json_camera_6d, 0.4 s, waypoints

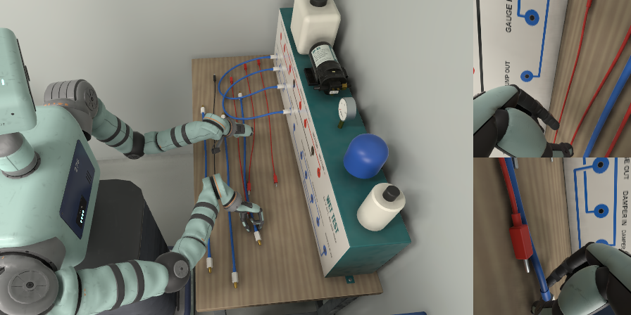R 57 228 1056, 17 92 36, 97 -21 8, 11, tips 12 23 105, 13 56 106, 6 37 62. L 26 -91 1209, 2 -1 100, -100 5 3, 11, tips 13 -22 104, 13 -56 106, 6 -37 62. Base. Camera 1011, 0 -57 -82
{"right": {"position": [0.057, 0.228, 1.056], "rotation": [-0.149, -0.335, 0.930, 0.975, -0.209, 0.081], "gripper": 0.011, "thumb": [0.012, 0.023, 0.105], "index": [0.013, 0.056, 0.106], "middle": [0.006, 0.037, 0.062]}, "left": {"position": [0.026, -0.091, 1.209], "rotation": [0.047, 0.999, 0.005, -0.999, 0.047, 0.025], "gripper": 0.011, "thumb": [0.013, -0.022, 0.104], "index": [0.013, -0.056, 0.106], "middle": [0.006, -0.037, 0.062]}, "base": [0.000, 0.000, 0.000]}

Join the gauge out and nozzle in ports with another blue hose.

{"right": {"position": [0.052, 0.228, 1.056], "rotation": [-0.149, -0.336, 0.930, 0.975, -0.209, 0.081], "gripper": 0.012, "thumb": [0.012, 0.022, 0.105], "index": [0.013, 0.057, 0.106], "middle": [0.005, 0.037, 0.061]}, "left": {"position": [0.026, -0.091, 1.209], "rotation": [0.047, 0.999, 0.005, -0.999, 0.047, 0.025], "gripper": 0.011, "thumb": [0.013, -0.023, 0.104], "index": [0.012, -0.056, 0.105], "middle": [0.006, -0.037, 0.062]}, "base": [0.000, 0.000, 0.000]}
